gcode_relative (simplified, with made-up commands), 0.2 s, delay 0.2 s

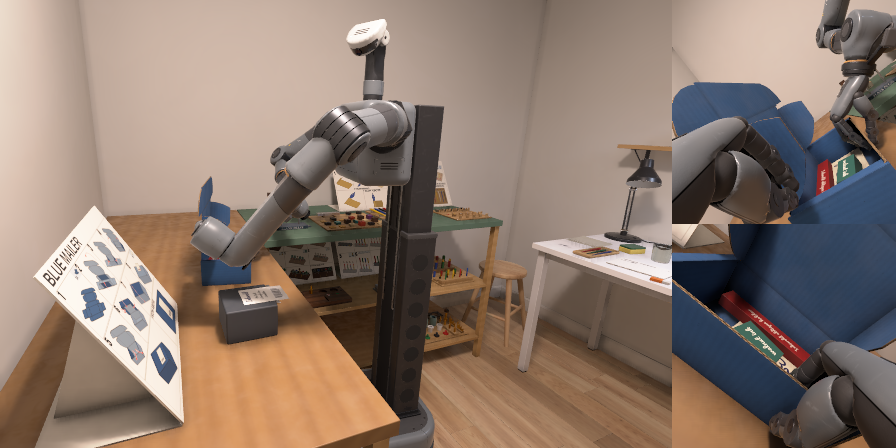R 428 -65 29, 9 -1 -100, 99 -6 10, 0, tips 17 39 123, 24 53 125, 6 53 125, -13 54 120. L 541 134 119, 5 -59 -81, -7 80 -59, 0, tips 17 -40 123, 24 -52 124, 6 -50 125, -13 -52 121. Base. Camera 520 1146 452, -29 -92 -25, -95 29 4

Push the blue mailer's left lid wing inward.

T1 G91 G1 X0.0 Y0.0 Z0.0 A0.0 B0.0 C0.0 S0.4
T2 G91 G1 X0.8 Y-0.2 Z0.0 A0.0 B0.0 C0.0 S0.2
